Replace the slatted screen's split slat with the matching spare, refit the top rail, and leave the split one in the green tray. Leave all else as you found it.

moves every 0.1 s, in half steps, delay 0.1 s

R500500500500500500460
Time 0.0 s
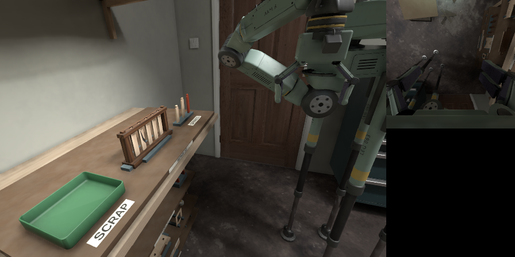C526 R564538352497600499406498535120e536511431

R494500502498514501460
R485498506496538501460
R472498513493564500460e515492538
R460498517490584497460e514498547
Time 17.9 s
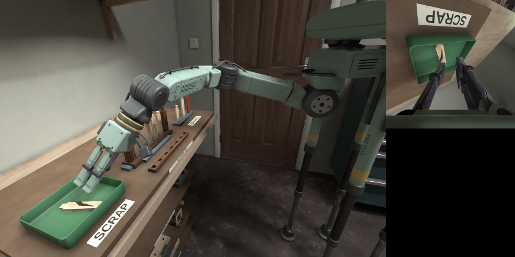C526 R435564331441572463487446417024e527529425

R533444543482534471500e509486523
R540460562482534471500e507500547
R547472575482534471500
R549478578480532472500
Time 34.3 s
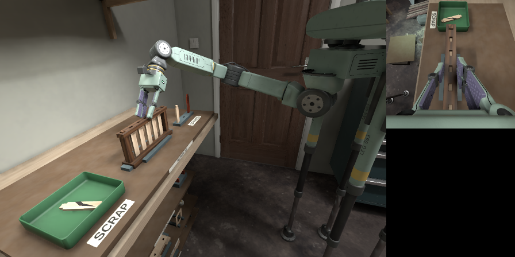C526 R453555400477576440407500537027e543541472

hold
hold
R500500500500500500533
hold
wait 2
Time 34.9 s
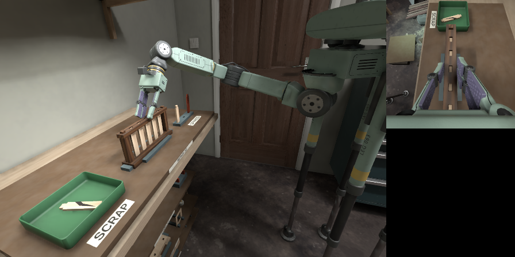C526 R453555400476576440407500537034e543541472

hold
hold
hold
hold
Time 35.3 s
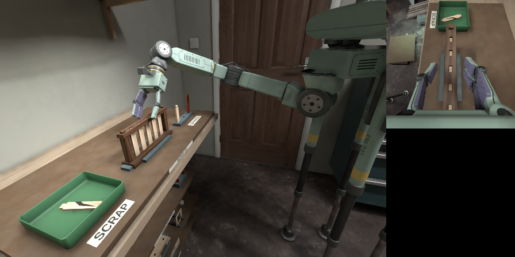C526 R453555400476576440407500537060e543541472

R500488500
R500468500
R502444506
R506426518e503456488
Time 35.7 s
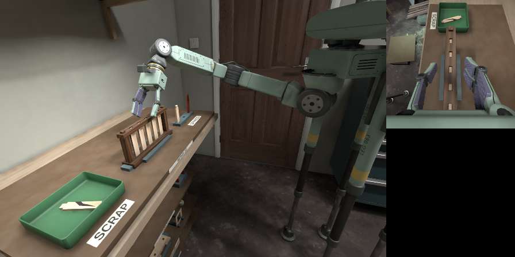C526 R453551400476577440407500537060e543538470

R511418529
R517416540
R514436537
R509460526
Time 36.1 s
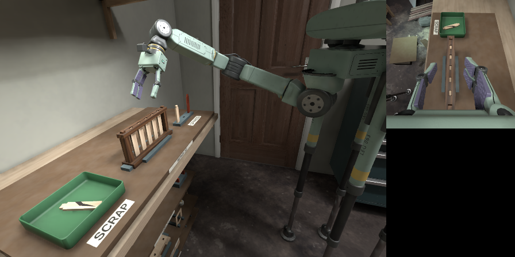C526 R455534407476576440407500537060e545529469

R504484509
hold
R500498500
hold
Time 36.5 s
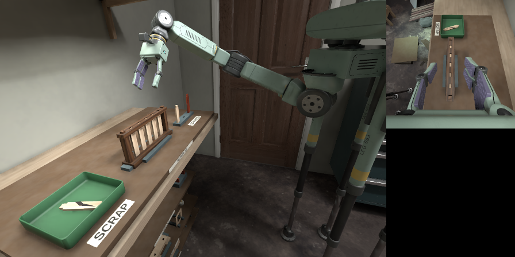C526 R456530409476576440407500537060e545528469

hold
hold
hold
hold
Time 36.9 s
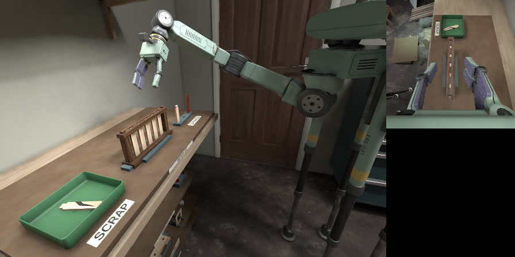C526 R456530409476576440407500537060e545528468

hold
hold
hold
hold
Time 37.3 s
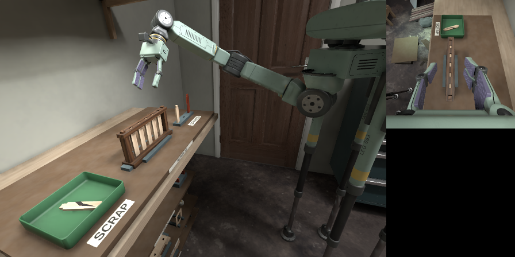C526 R456530409476576440407500537060e545528468

done
